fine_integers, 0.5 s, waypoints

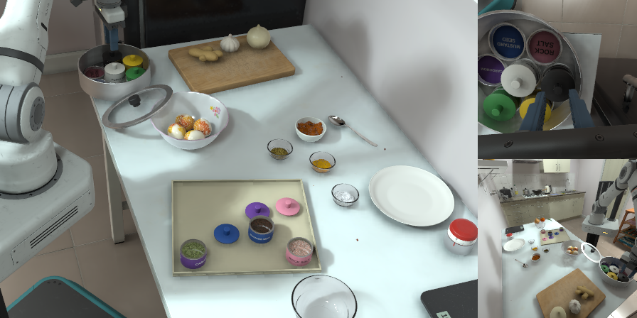R 589 250 84, 0 0 -100, 46 89 0, 30. Base. Camera -519 -874 1086, 63 39 -67, 57 -82 7
58916,25041,8430,-7353,-30529,-35,3046,0,0,0

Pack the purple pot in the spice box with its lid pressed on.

55948,16546,13054,-7527,-30555,-93,3046,-17,0,-5
